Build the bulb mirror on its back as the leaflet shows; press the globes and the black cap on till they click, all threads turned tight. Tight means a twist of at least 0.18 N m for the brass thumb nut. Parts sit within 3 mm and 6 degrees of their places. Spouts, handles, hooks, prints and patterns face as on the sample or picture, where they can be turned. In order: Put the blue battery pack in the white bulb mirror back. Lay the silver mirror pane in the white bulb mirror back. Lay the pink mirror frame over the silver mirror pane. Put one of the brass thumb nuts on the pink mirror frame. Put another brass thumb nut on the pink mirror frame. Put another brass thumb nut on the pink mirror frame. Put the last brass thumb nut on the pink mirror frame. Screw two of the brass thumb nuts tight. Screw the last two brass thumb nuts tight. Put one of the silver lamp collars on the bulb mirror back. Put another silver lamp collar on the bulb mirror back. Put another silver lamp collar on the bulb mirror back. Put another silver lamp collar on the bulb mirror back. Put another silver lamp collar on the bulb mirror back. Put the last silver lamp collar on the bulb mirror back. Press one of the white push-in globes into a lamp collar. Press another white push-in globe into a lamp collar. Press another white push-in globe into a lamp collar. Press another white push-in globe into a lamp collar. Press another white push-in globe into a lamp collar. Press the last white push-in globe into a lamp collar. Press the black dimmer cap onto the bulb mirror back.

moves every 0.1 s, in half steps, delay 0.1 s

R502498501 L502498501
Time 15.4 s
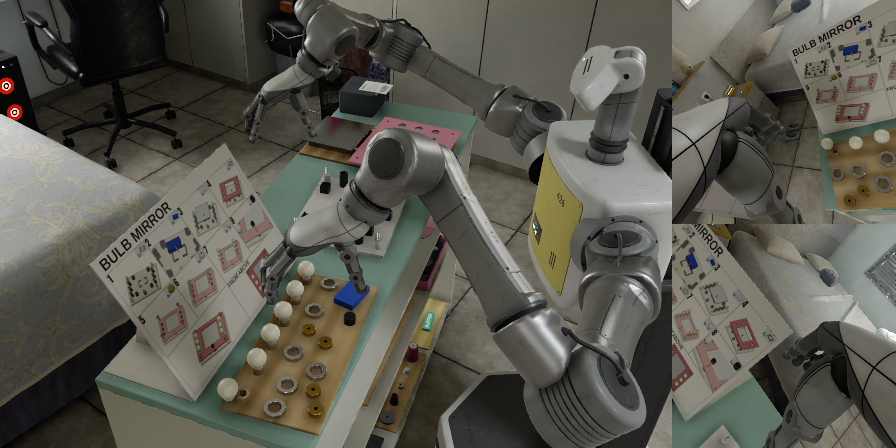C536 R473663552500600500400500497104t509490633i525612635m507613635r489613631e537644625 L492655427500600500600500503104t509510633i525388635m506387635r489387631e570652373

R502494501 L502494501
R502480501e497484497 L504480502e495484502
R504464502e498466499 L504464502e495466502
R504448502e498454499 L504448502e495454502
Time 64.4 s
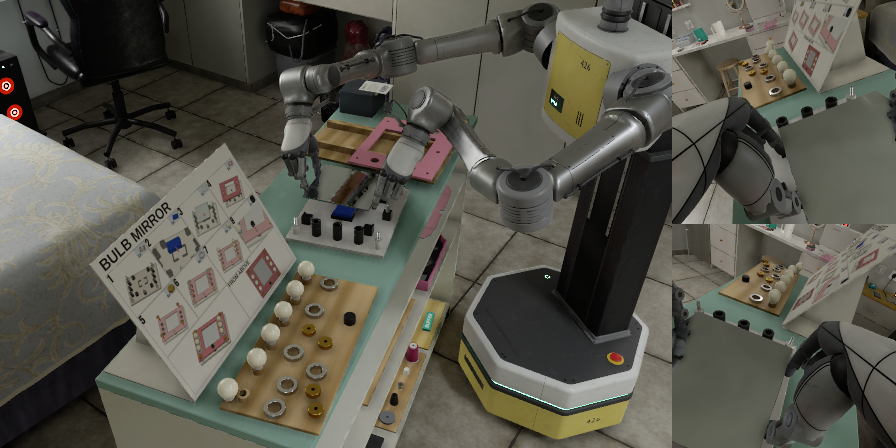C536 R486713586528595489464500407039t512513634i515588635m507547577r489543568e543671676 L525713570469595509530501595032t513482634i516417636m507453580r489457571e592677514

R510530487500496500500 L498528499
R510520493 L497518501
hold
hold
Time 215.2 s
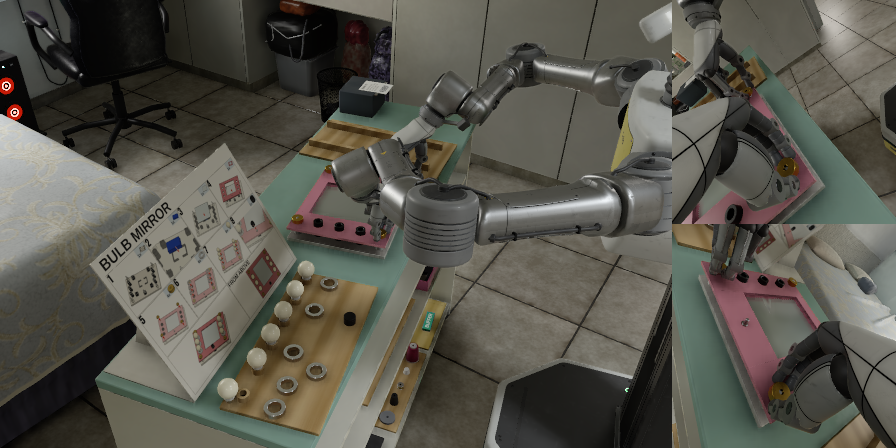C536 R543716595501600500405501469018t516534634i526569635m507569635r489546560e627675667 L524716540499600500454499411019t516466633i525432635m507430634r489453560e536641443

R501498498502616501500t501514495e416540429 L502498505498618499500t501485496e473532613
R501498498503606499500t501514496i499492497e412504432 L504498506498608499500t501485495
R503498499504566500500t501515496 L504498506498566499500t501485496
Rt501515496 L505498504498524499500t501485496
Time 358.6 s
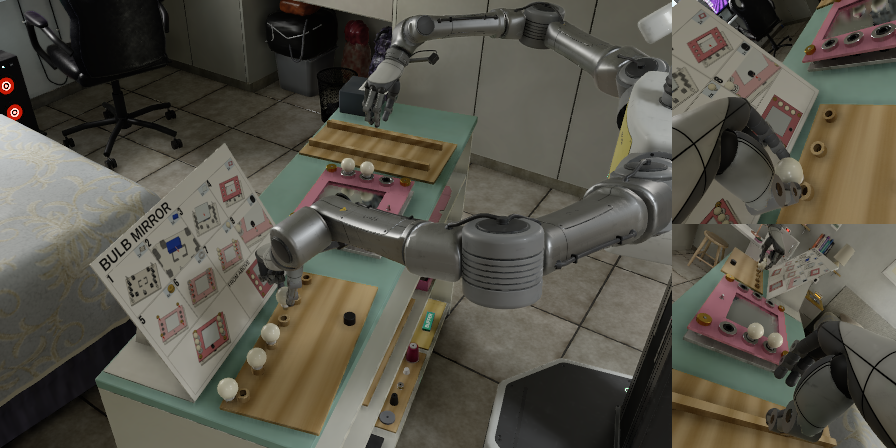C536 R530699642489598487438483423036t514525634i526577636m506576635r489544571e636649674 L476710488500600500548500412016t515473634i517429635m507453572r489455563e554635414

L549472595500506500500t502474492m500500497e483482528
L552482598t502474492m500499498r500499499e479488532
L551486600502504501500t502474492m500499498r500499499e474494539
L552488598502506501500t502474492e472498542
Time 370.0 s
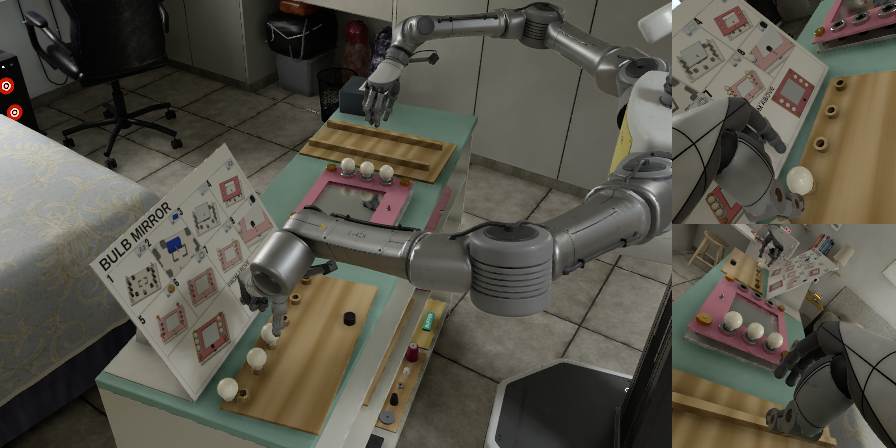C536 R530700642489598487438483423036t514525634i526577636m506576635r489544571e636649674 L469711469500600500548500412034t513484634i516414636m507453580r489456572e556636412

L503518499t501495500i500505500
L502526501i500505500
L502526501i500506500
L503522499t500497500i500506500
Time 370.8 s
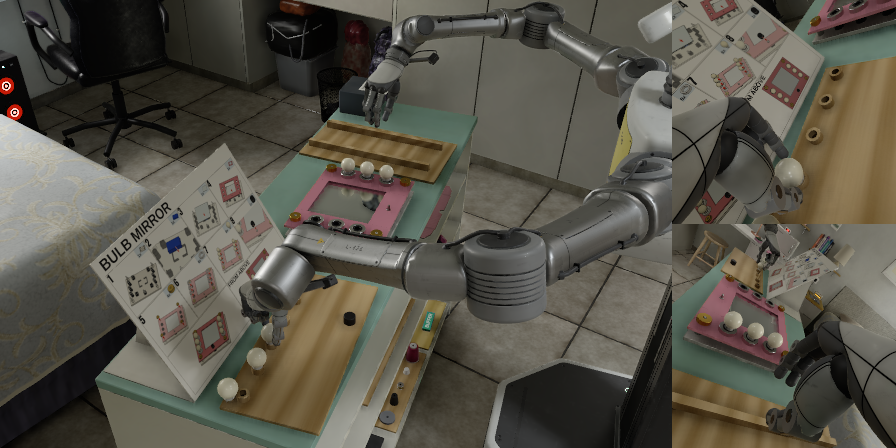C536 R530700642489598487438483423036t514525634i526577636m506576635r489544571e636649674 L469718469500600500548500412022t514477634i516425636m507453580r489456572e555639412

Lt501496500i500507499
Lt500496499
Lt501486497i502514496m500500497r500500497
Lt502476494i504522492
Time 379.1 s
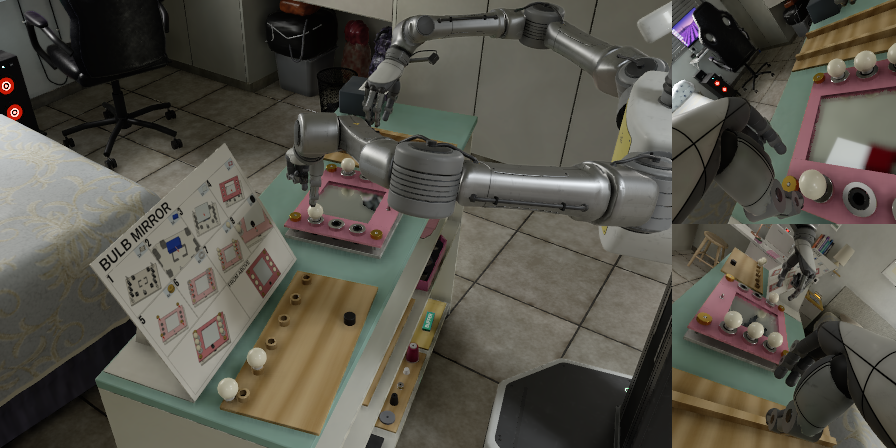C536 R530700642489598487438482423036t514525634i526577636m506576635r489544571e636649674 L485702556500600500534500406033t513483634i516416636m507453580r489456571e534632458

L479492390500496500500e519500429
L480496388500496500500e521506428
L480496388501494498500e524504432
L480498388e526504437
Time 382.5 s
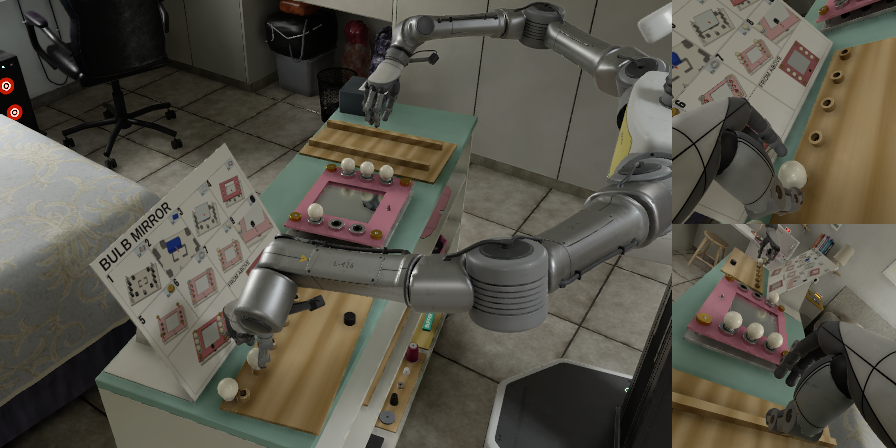C536 R529700642489598487438483423036t514525634i526577636m506576635r489544571e636649674 L464717454500600500548500412025t514478634i516421636m507453580r489456571e555641411

L504506502t500497500i500506500
Lt501496500i500506500
Li500506500
Lt500501500i500502499
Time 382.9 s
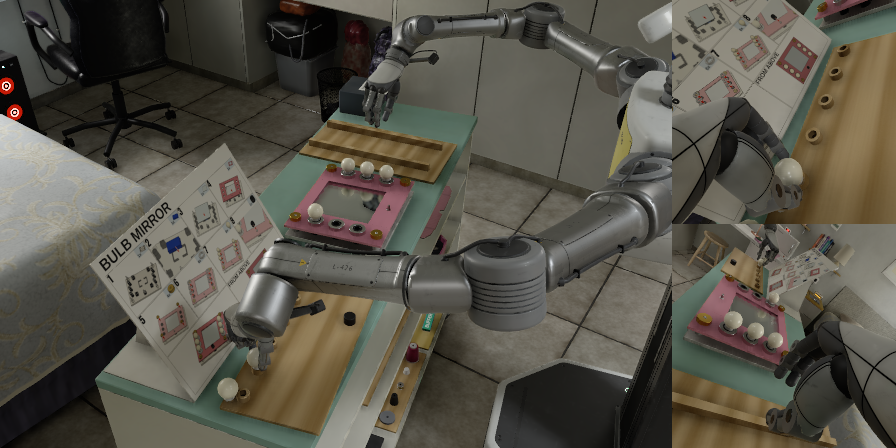C536 R530700642489598487438483423036t514525634i526577636m506576635r489544571e636649674 L464719454500600500548500412019t514475634i516427636m507453580r489456571e555641411

Lt500491498i501510497m500500499r500500499
Lt502481495i503519494m500500496r500500497
Lt503473492i504524491
Lt502474493r500500497
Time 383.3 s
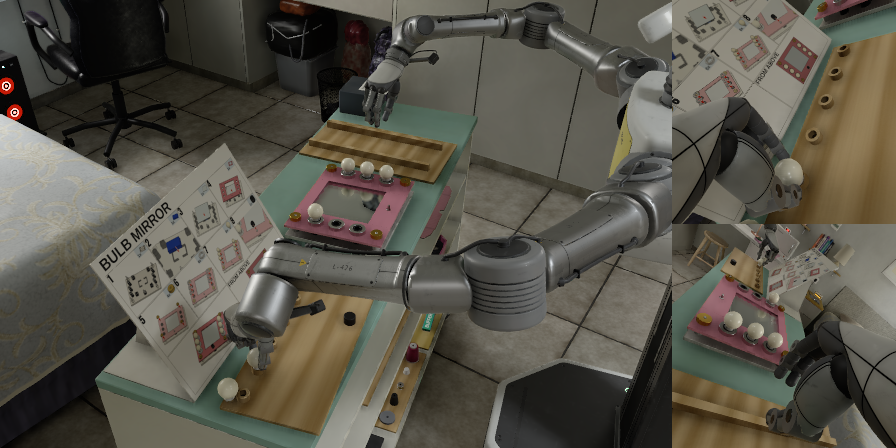C536 R530700642489598487438483423036t514525634i526577636m506576635r489544571e636649674 L464719454500600500548500412017t514475634i516430635m507452577r489456569e555641411

L502494501t502474493i504524492m500500497r500500497
L502476501t502474493m500500497r500500497
L504454506t502474493m500500497r500500497
L515444531500502500500t502475493i503525491m500500497r500499497
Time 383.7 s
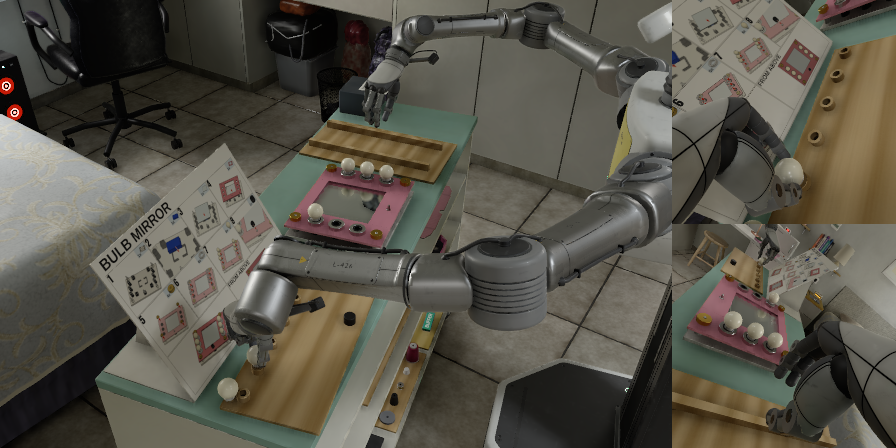C536 R529700642489598487438483423036t514525634i526577636m506576635r489544571e636649674 L464716454500600500548500412017t515474634i518430635m507452574r489456565e555641411

L527446562500504500500t502475493m500500497r500499497
L535458588500504500500t502475493m500500497r500499497e499474508
L538470601500504500500t502475493m500500497e493476515
L541478604500506500500t502475492m500499497r500499498e487484518
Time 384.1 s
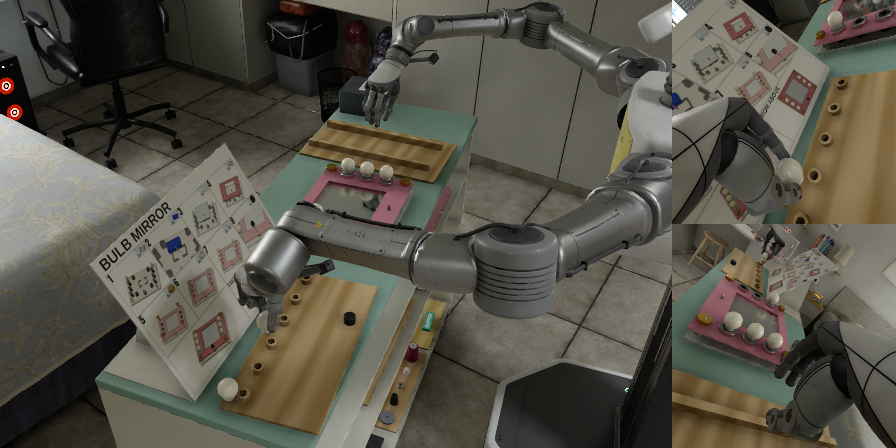C536 R530700642489598487438483423036t514525634i526577636m506576635r489544571e636649674 L469706468500600500546500411017t515474634i517430635m507452570r489455562e557635411

L540484606500506500500t502475492e483488523
L540488606502506501500t502475492e479490528
L542490607502506501500t502475493
L543490605t502475493
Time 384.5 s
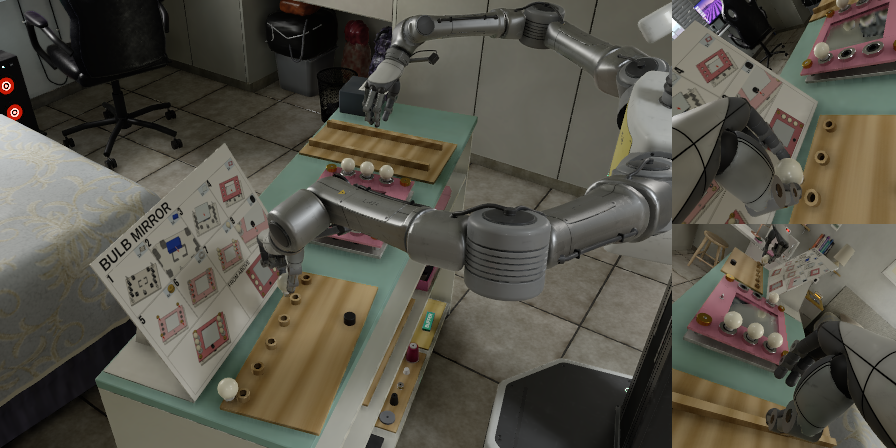C536 R530700642489598487438483423036t514525634i526577636m506576635r489544571e636649674 L477704490500600500542500409017t515474634i517430635m507451568r489454560e554632414

L542492607500504500500t502475493
L541496604500506500500t502475493e468494547
L541496604502506501500t502475493e465496552
L541496604503506499500t502475493e466496555
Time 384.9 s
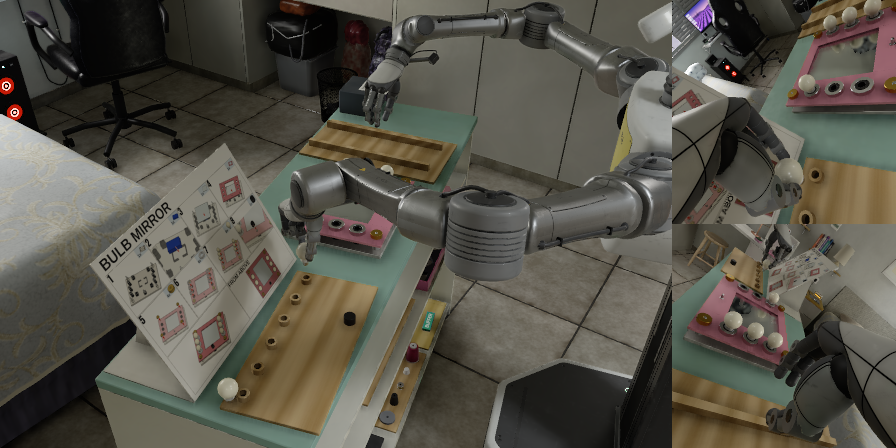C536 R530700642489598487438483423036t514525634i526577636m506576635r489544571e636649674 L485703512500600499539499408017t515474634i517430635m507451568r489454560e549630422

L543498605503506499500t502475492
L542500607500506500500t502475492
L541504604t502475492
L539506599502504501500t502475493e468506571
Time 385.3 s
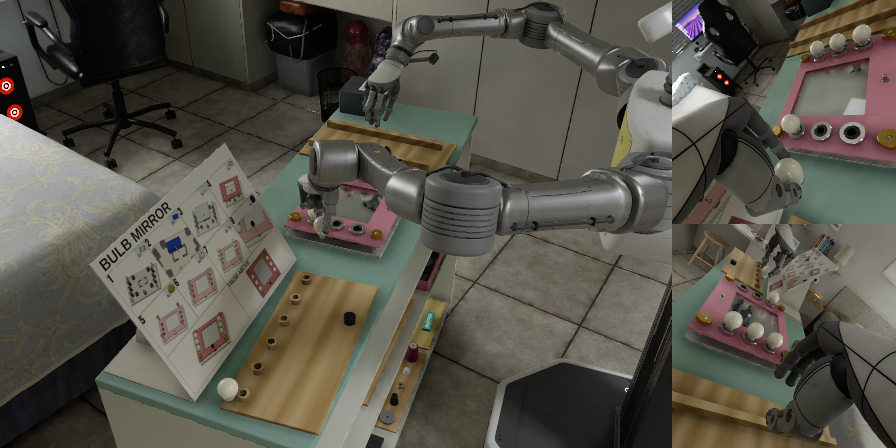C536 R530700642489598487438483423036t514525634i526577636m506576635r489544571e636649674 L494703534500600499535499406017t515474634i516430635m507451568r489454560e543629433

L536508591502506501500t502475493
L529512568t502475493
L519516541502502501500t502475493
L510512518t502475493
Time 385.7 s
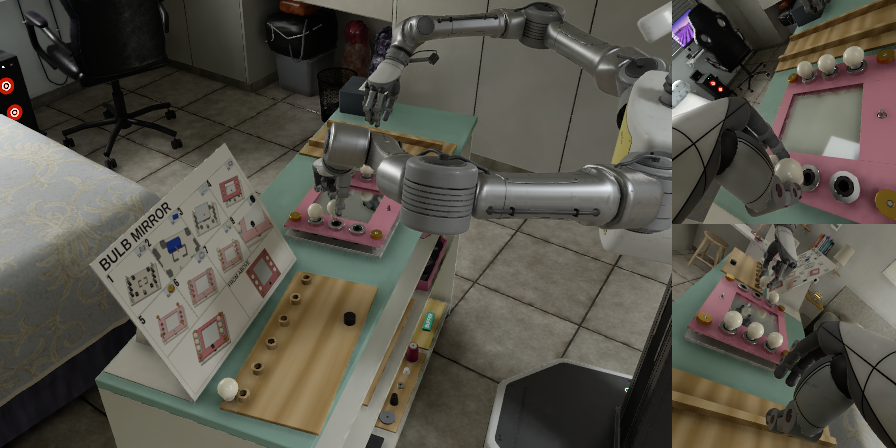C536 R530700642489598487438483423036t514525634i526577636m506576635r489544571e636649674 L500705551500600499533499406017t515474634i517430635m507451568r489454560e537631446

Lt502475493
Lt502475492i504524491
Lt502475492
Lt502475492
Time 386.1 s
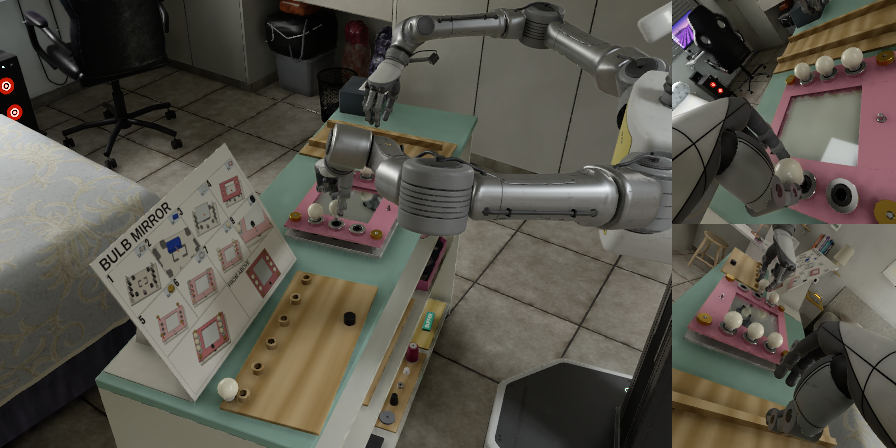C536 R530700642489598487438483423036t514525634i526577636m506576635r489544571e636649674 L501706553500600500533500405017t515474634i517430635m507451568r489454560e536632448

Lt502475493
L502500496t502475493
L500500496t502475493
Lt502475493
Lt502475493
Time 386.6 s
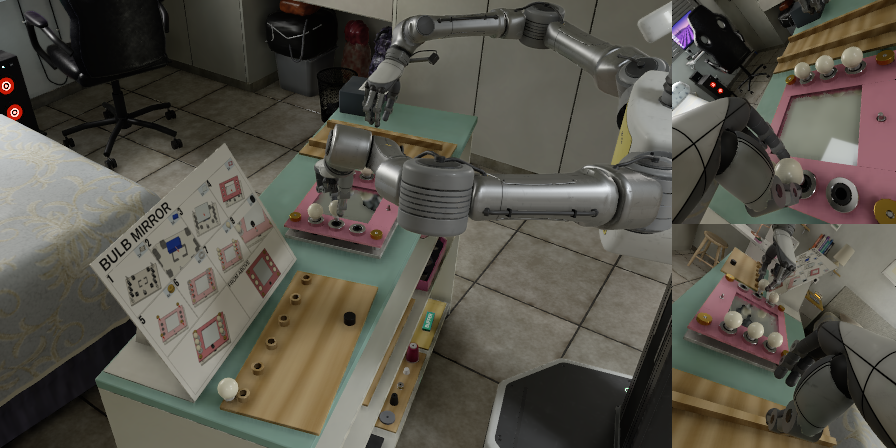C536 R530700642489598487438483423036t514525634i526577636m506576635r489544571e636649674 L500707553500600500533500405017t515474634i517430635m507451568r489454560e536632448

Lt502475492
Lt502475492
L503502497t502475492
L502508496t502475493
L502516496t502475493
L503520499t502475493
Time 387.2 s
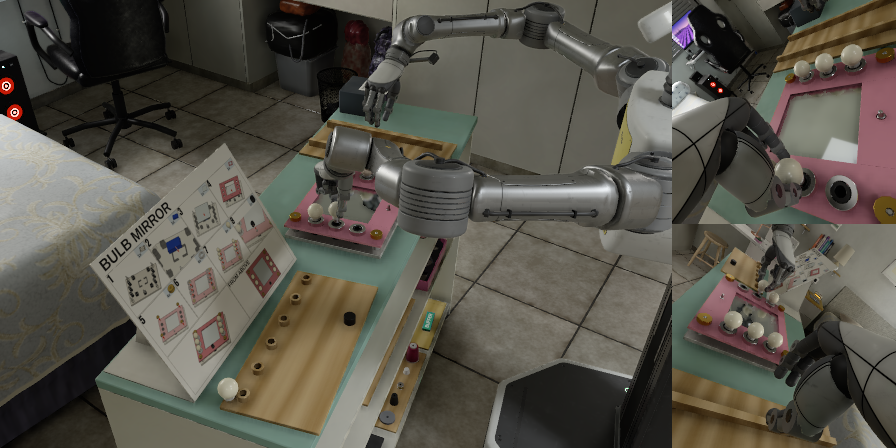C536 R530700642489598487438483423036t514525634i526577636m506576635r489544571e636649674 L500707552500600500533500405017t515474634i517430635m507451568r489454560e536633447

L503518499t502475493
Lt502475492
Lt502475492
L503498499t502475492
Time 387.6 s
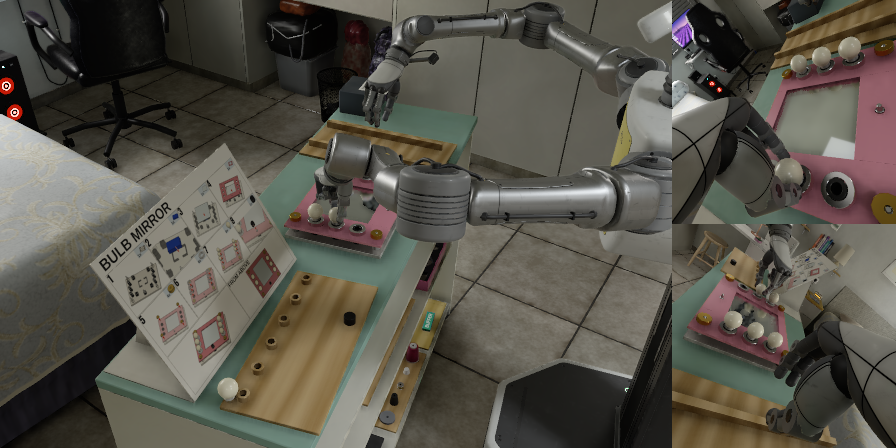C536 R530700642489598487438483423036t514525634i526577636m506576635r489544571e636649674 L500711552500600500533500405017t515474634i517430635m507451568r489454560e536635448

Lt502475493
Lt501487497i501513496
L501498498500502500500t500500501i500501500
Lt500501500i500499500
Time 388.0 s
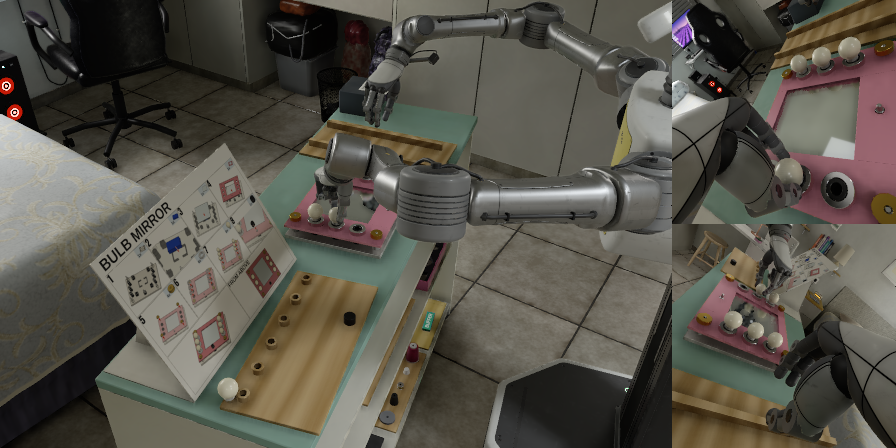C536 R530700642489598487438483423036t514525634i526577636m506576635r489544571e636649674 L500711552500600500532500405018t515474634i516430635m507451568r489454560e536635448

hold
Lt500500499i500499500
L503498499500502500500i500499500
L503492499t499504500i500495500m500500501r500500501
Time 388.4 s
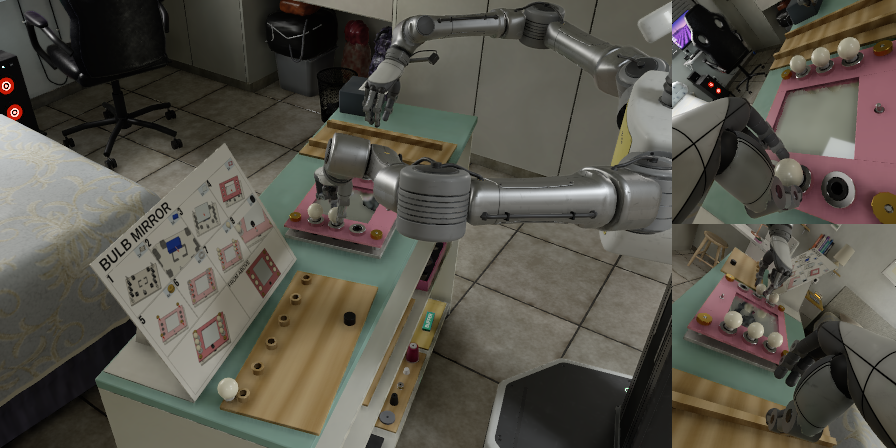C536 R530700642489598487438483423036t514525634i526577636m506576635r489544571e636649674 L500711552500600500532500405021t514476634i517428636m507451568r489454560e536635448

L501480498500498500500t499505500i500492500m500501506r500502505
L501466503t499503501i500494500m500502508r500501506
L500458509t500500501m500502508r500501506e501478512
L495466522t501498500m499500506r500501506e497480527
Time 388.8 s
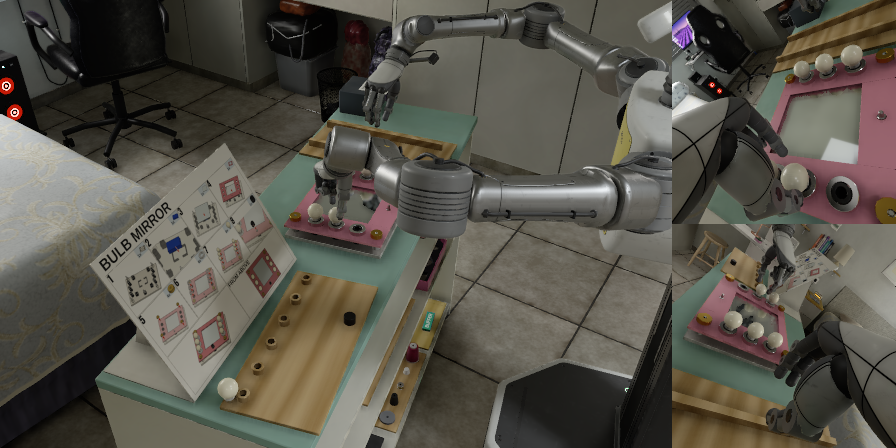C536 R530700642489598487438483423036t514525634i526577636m506576635r489544571e636649674 L500706553500600500532500405028t513481634i517420636m507453574r489455565e536633448

L488482536m499500505r500501505
L490498537
L495506520m500500502
L501510503r500500501
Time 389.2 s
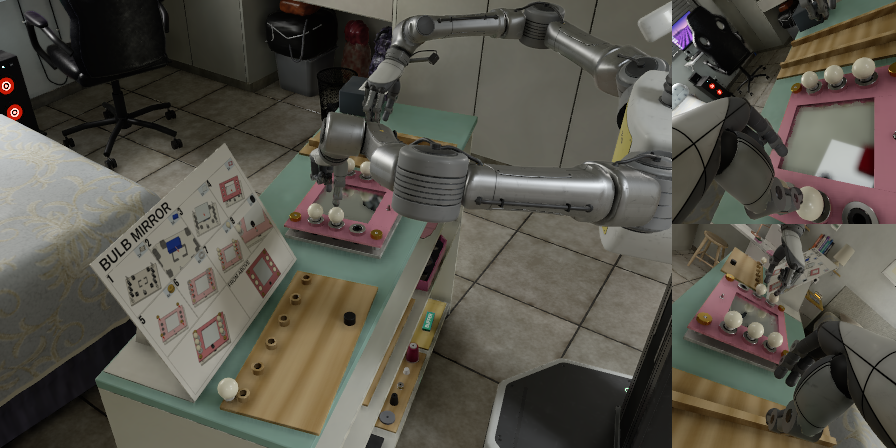C536 R530700642489598487438483423036t514525634i526577636m506576635r489544571e636649674 L498703560501600500532499405025t514478634i517420636m506454580r489456571e535631454

L502512495
L502516496
L501520498
L501528498
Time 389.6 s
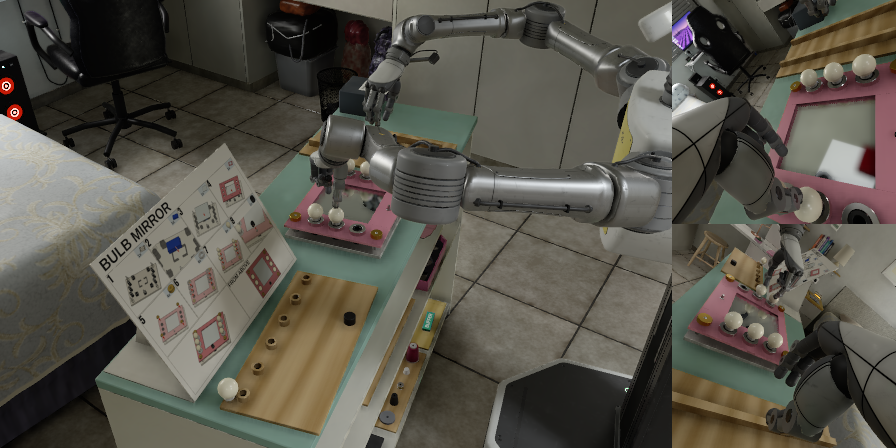C536 R530699642489598487438483423036t514525634i526577636m506576635r489544571e636649674 L498705560500600500532500405026t514478634i517420636m507453580r489456571e534632455

L502534496t500500501
L500536496
L500538496
L500530496
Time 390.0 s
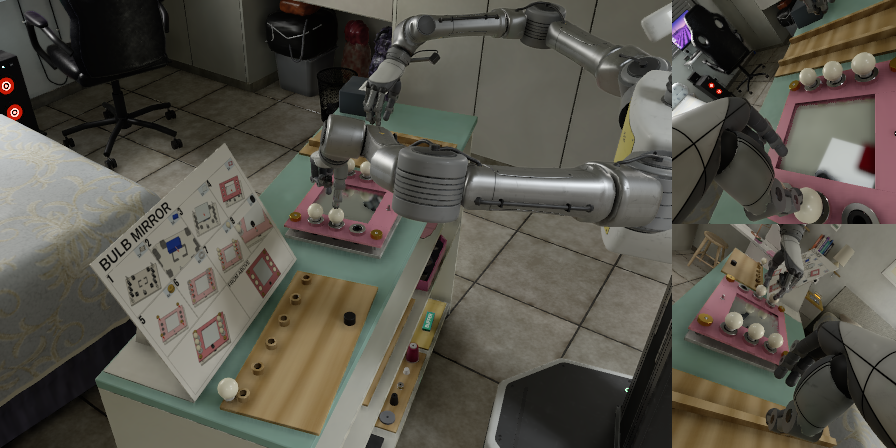C536 R530699642488598487438482423036t514525634i526577636m506576635r489544571e636649673 L498706560500600498532499405026t514479633i517420636m507453580r489456571e534632456

L501516494t500498502
L501504494
L502492495
L502490496
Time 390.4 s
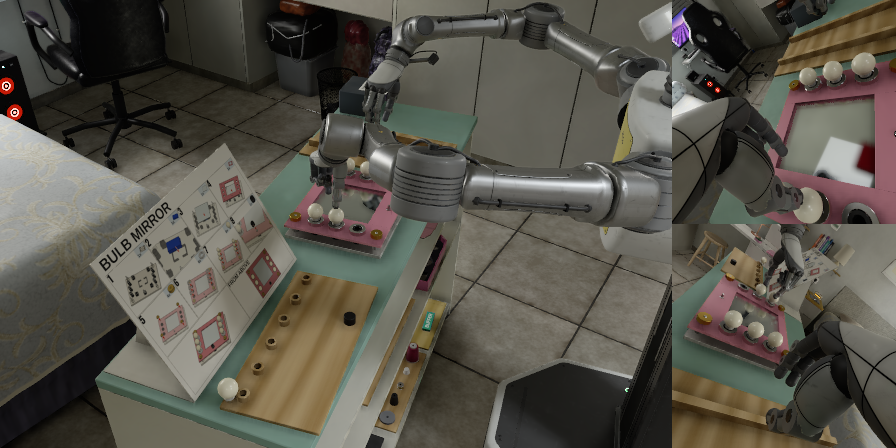C536 R530700642489598487438483423036t514525634i526577636m506576635r489544571e635650673 L498705560501600498532498405026t514478635i517420636m507453580r489456571e534632456

L502490496t500499500
Lt500500499
L503496497t500501499
hold
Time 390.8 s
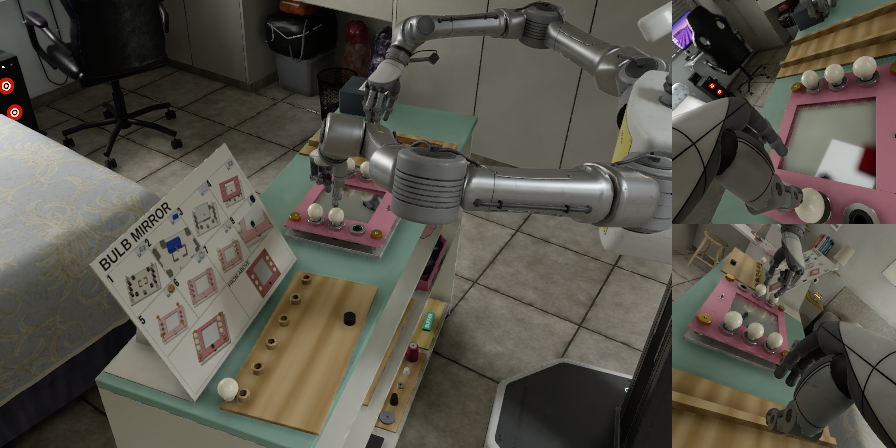C536 R530699642489598487438483423036t514525634i526577636m506576635r489544571e636649674 L498704560500600500532500405024t514477635i517420636m507453580r489456571e535632455

L499496488t500502500i500499500e502492501
L493490473500498500500t499505500i499496500e506490487
L484484449t499506500i499495500
L475486425502496501500
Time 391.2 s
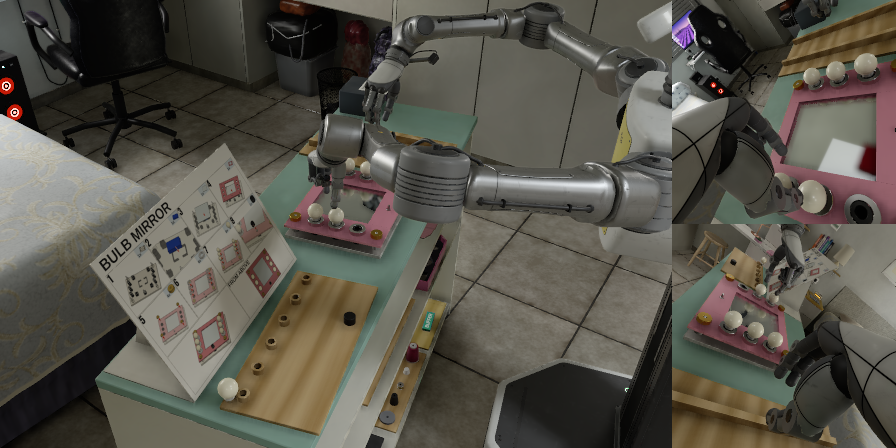C536 R530700642489598487438483423036t514525634i526577636m506576635r489544571e636649674 L497703556500600500533500406029t513480634i516418636m507453580r489456571e535630453

L469490407i500498500
L467494397500496500500
L465494397498496499500e523498444
L464496396498496499500e524498447
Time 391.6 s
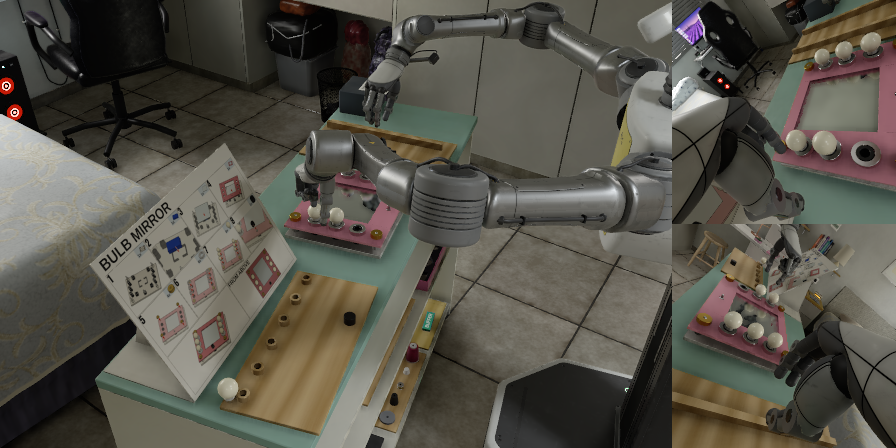C536 R530700642489598487438483423036t514525634i526577636m506576635r489544571e636649674 L491701540500600501535501406034t513484634i516415636m507453580r489456571e540630440

L465496397500496500500e525500450
L465498397500496500500
L465498397498496499500
L465500398498496499500
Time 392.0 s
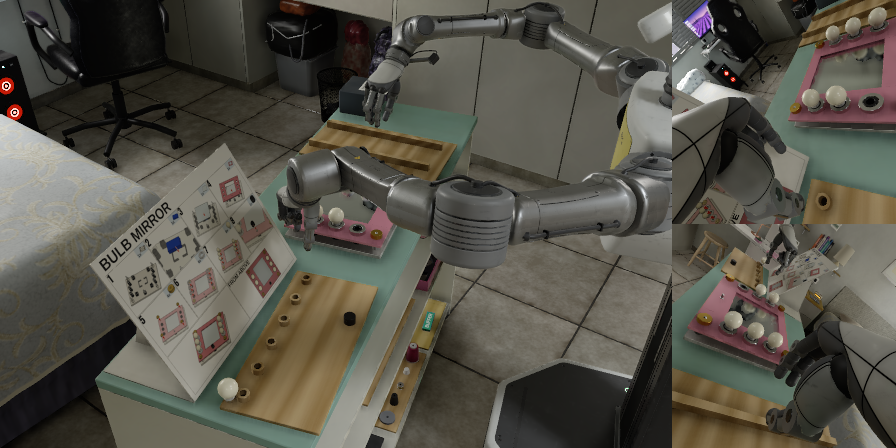C536 R530700642489598487438483423036t514525634i526577636m506576635r489544571e636649674 L483701518500600501538501407034t513484634i516415636m507453580r489456571e546630428

L465502398500496500500
L465500397500496500500e517508472
L465500397500494500500e514504478
L465502398
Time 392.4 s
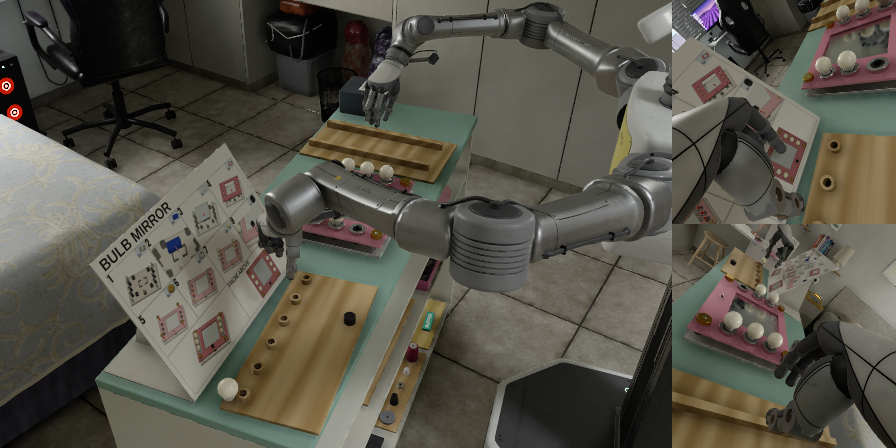C536 R530700642489598487438483423036t514525634i526577636m506576635r489544571e636649674 L474701494500600501541501409034t513484634i516415636m507453580r489456571e551632419

L465504398497496501500
L465506397497496501500
L465506397498494499500
L465508398e494518504
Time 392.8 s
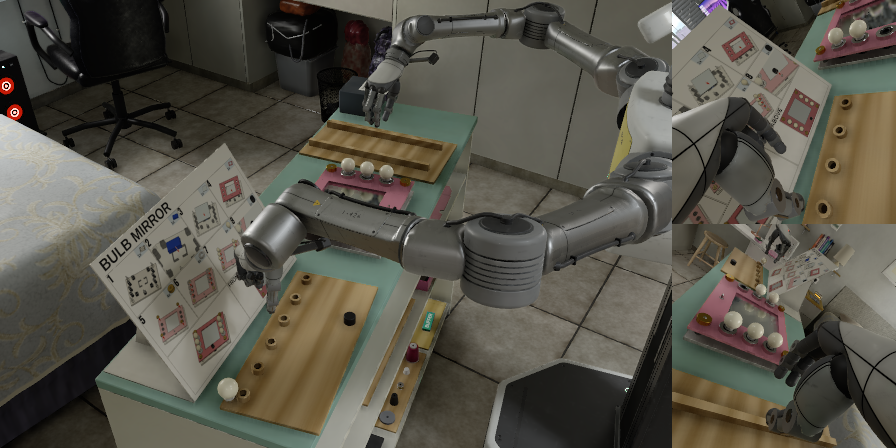C536 R530700642489598487438483423036t514525634i526577636m506576635r489544571e636649674 L466702473500600500543500410034t513484634i516415636m507453580r489456571e554634414

L466510401500496500500e490518508
L466512401499496502500e483524512
L467514404497496501500e483530519
L469520409497496501500e474532528
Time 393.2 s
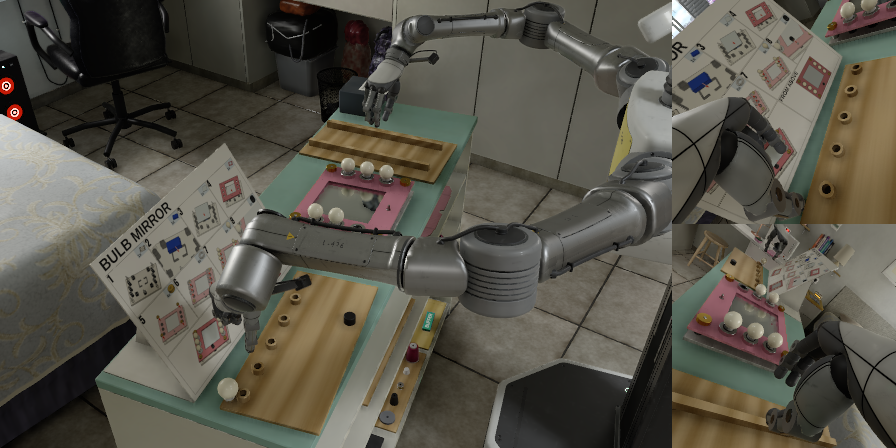C536 R530700642489598487438483423036t514525634i526577636m506576635r489544571e636649674 L458705451500600501546501411034t513484634i516415636m507453580r489456571e553638414

L476524426500496500500
L485526450
L494522473498498499500
L500510491
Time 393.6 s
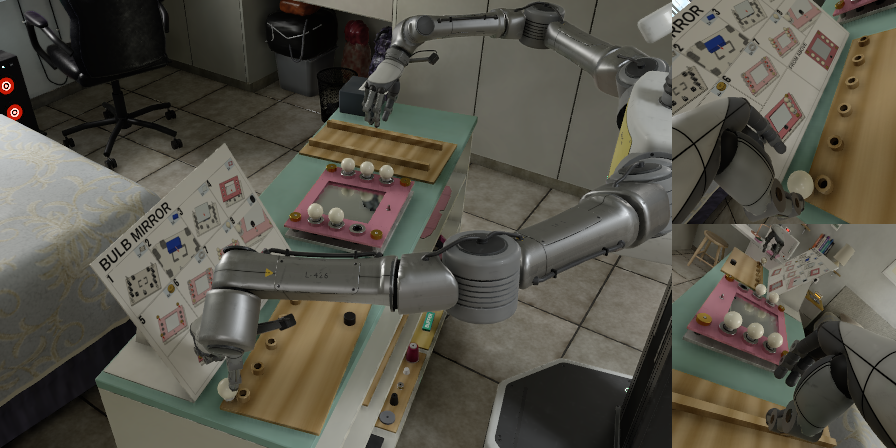C536 R529700642489598487438483423036t514525634i526577636m506576635r489544571e636649674 L454711438500600501548501412034t513484634i516415636m507453580r489456571e549645419

hold
hold
hold
hold
hold
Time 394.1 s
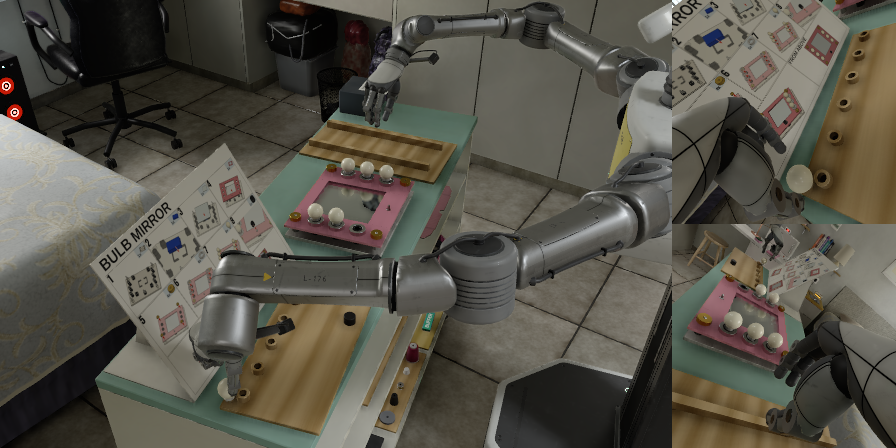C536 R530700642489598487438483423036t514525634i526577636m506576635r489544571e636649674 L453712437500600500548500412034t513484634i516415636m507453580r489456571e548646419

L503496503
L505494504
L505496504
hold
hold
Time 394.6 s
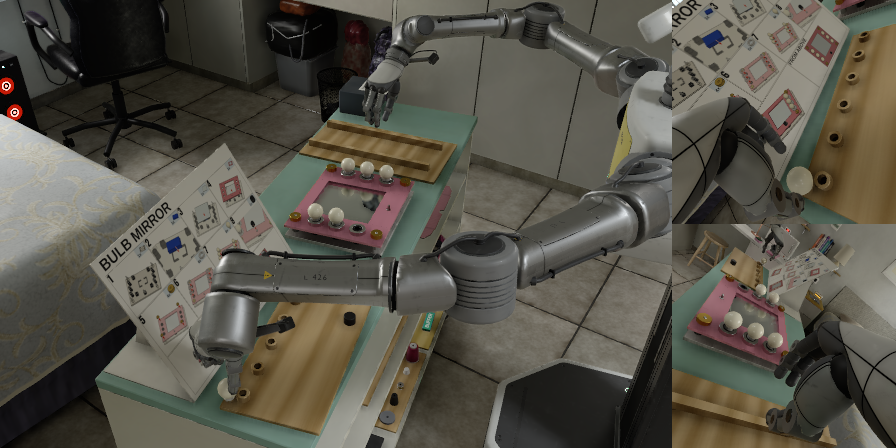C536 R530700642489598487438483423036t514525634i526577636m506576635r489544571e636649674 L453711437500600500548500412034t513484634i516415636m507453580r489456571e548645419

L502508501t501496500i500504500
L502518501t501494500i500506500
L502526501
L504526502t501496500i500506500
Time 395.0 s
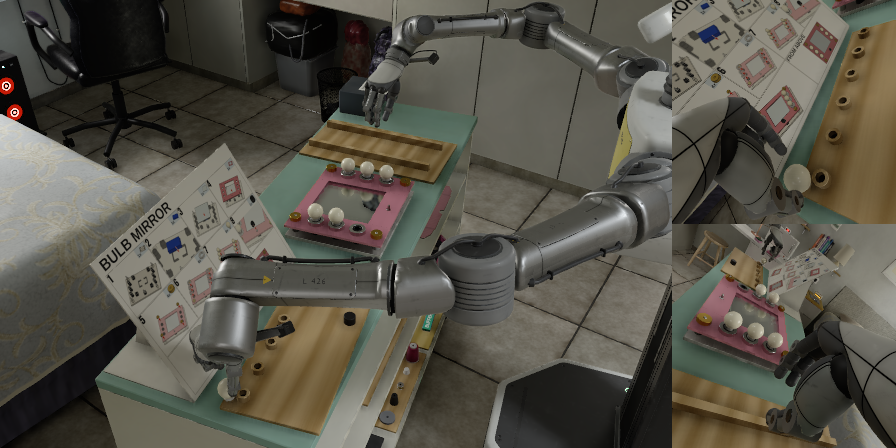C536 R530700642489598487438483423036t514525634i526577636m506576635r489544571e636649674 L453714437501600500548500412028t513480634i516419636m507453580r489456571e548647420

L504520502t501496500i500506500
L504514500t501496500i500506500
Lt501496500i500507500
L504500502499500502500t501495500i500507500
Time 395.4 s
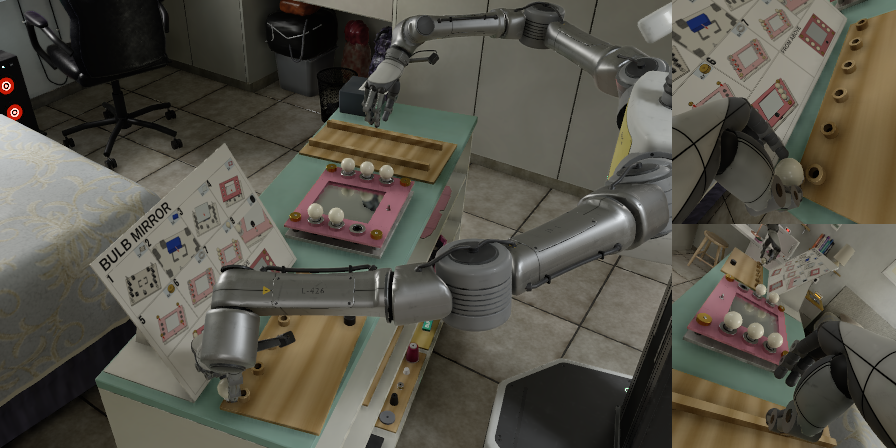C536 R530700642489598487438483423036t514525634i526577636m506576635r489544571e636649674 L453719437501600500548500412020t514476634i516425636m507453580r489456571e547649420

Lt501495500i500507500
Lt501491498i501510497m500500499r500500499
Lt502481495i503518494m500500497r500500497
Lt502473491i504526490m500500496
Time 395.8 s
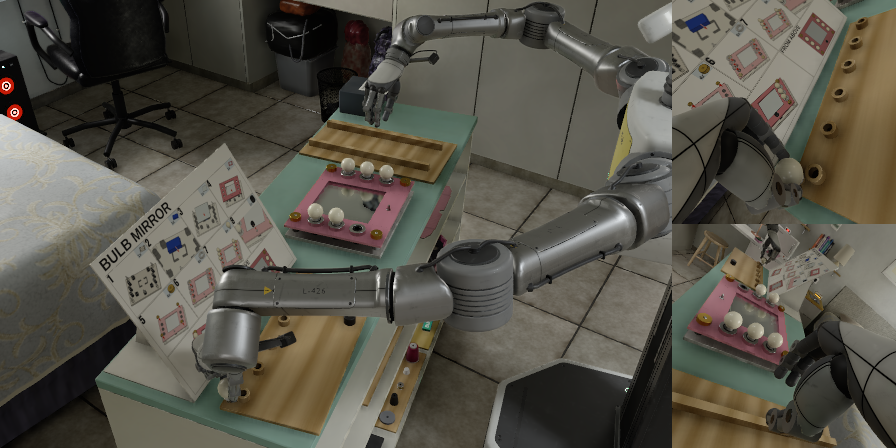C536 R530700642489598487438483423036t514525634i526577636m506576635r489544571e636649674 L453719437500600500548500412017t514474635i516429636m507453580r489456571e547649420

Lt503473492i504524491r500500497
Lt503473492i504526491m500500497r500500497
Lt502473492m500500497r500500497
Lt503473492m500500497r500500497
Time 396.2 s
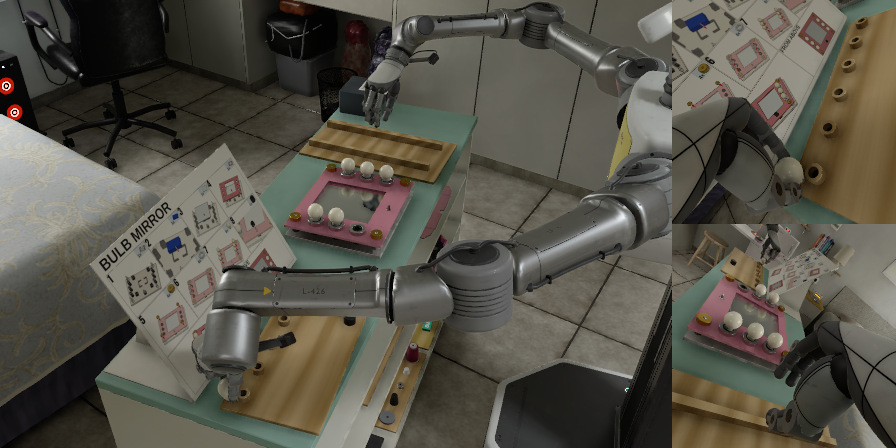C536 R530700642489598487438483423036t514525634i526577636m506576635r489544571e636649674 L453719437500600500548500412016t515473634i517429636m507453575r489456567e547649420

L502484501t503473491m500500497r500499497
L502464501t503473491m500500497r500499497
L512450517t503473491m500500497r500499497
L529446544500502500500t502474492i504527490m500500497r500499497e519458478
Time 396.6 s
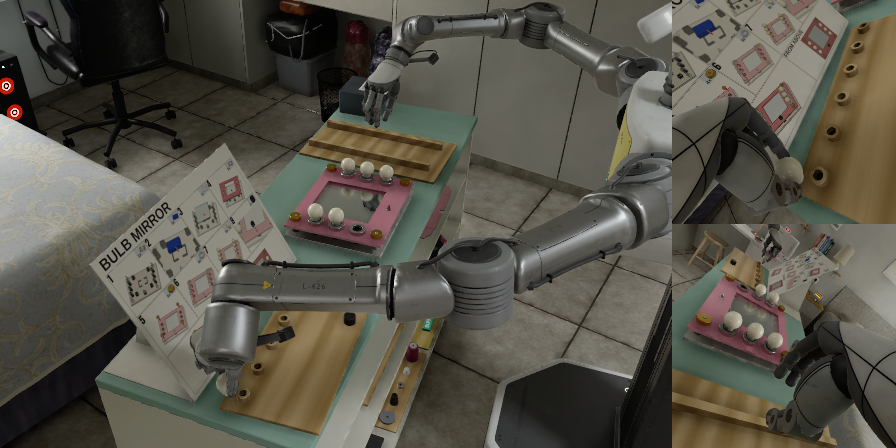C536 R529700642489598487438483423036t514525634i526577636m506576635r489544571e636649674 L453715437500600500548500412016t515473634i517429636m507453572r489455563e548648419

L541454569500504500500t502474492m500499497e525456474
L548464588500504500500t502474492r500499499e526462477
L553476596500504500500t502474492e519470482
L552482598502504501500t502474492m500499499e514474489
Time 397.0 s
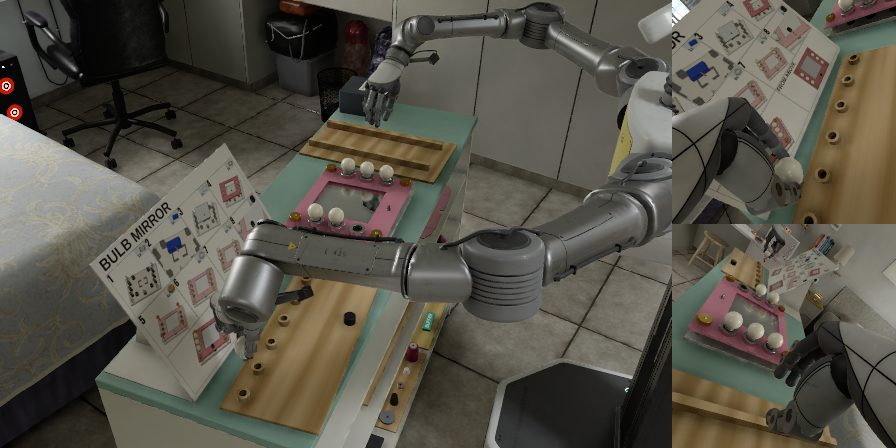C536 R530700642489598487438483423036t514525634i526577636m506576635r489544571e636649674 L461706452500600499546499411016t515473634i516429636m507452568r489454561e554639413

L553486596503504499500t502474492
L555488597503506499500t502474492
L555490597t502474492
L553490596500504500500t502474492
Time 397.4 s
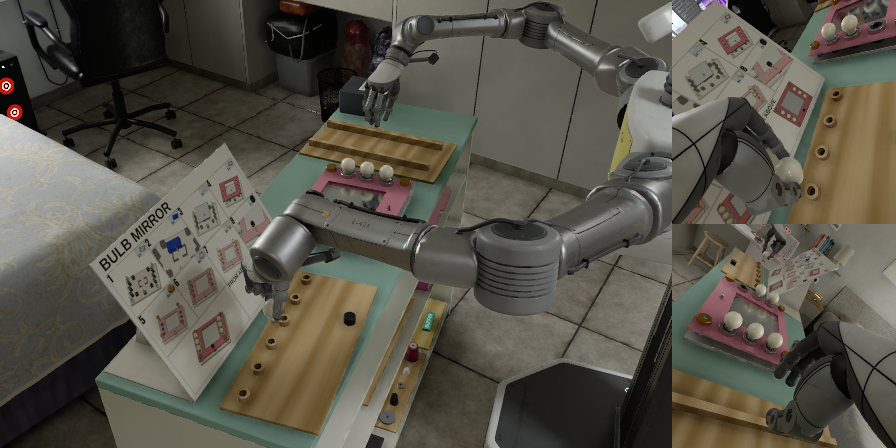C536 R530700642489598487438483423036t514525634i526577636m506576635r489544571e636649674 L472704473500600500543500410017t515473634i516429636m507451568r489454561e557634411

L552490598500504500500t502474492e487486518
L555494597500506500500t502474492e483488523
L555494597t502474492e482488525
L553496596503504499500t502474492e478492530
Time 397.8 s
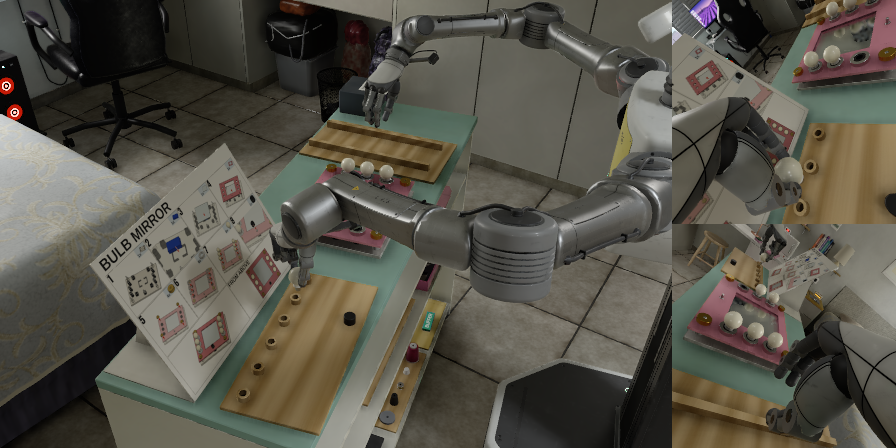C536 R530700642489598487438483423036t514525634i526577636m506576635r489544571e636649673 L481703490500600499541499409017t515473634i516429636m507451567r489454561e556631413

L552496598503504499500t502474492
L553498596502506501500t502474492
L555498597t502474492
L553500596500504500500t502474492
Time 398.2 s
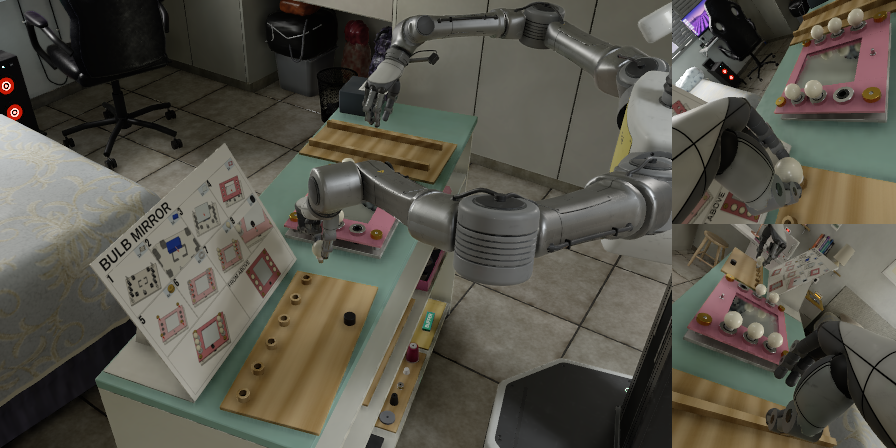C536 R530700642489598487438483423036t514525634i526577636m506576635r489544571e636649674 L494703513500600500537500407017t515473634i516429636m507451567r489454561e552629419

L553500596500504500500t502474492e465502554
L553502596502506501500t502474492e465502559
L552504594t502474492
L550506588501504498500t501474492
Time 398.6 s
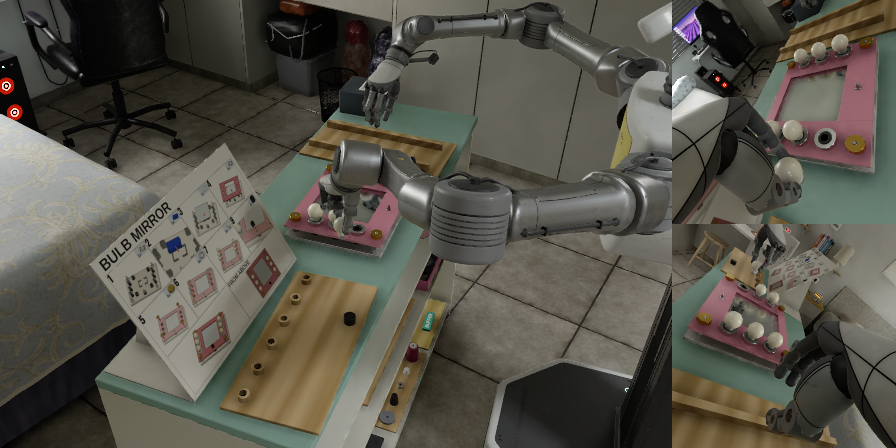C536 R530700642489598487438483423036t514525634i526577636m506576635r489544571e636649674 L504703534499600500534500406017t515473634i516429636m507451567r489454561e545629429

L542512572501504498500t501474492
L528516550t501474492
L516514527t501474492
Lt501474492
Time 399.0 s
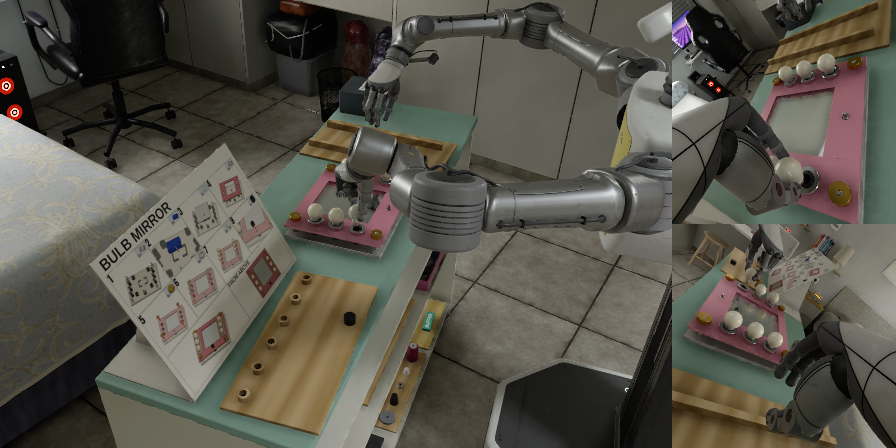C536 R530700642489598487438483423036t514525634i526577636m506576635r489544571e636649674 L512706548500600499533499405017t515473634i516429636m507451567r489454561e539633439

L503500499t501474492
Lt501474492
Lt501474492
Lt501474492
Lt501474492
L502500496t501474492
